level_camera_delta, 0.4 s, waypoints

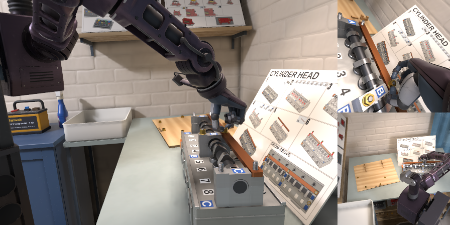R 130 164 514, 0 100 0, 87 0 50, 8, tips 11 25 90, 20 53 92, 6 38 58, -8 34 53, -18 33 47. Base. Camera 294, -1 21 98, 100 5 0

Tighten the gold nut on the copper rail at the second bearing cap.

R500500500500500500493t498509499i500489498m500500499r500500499l500500500 B500500500
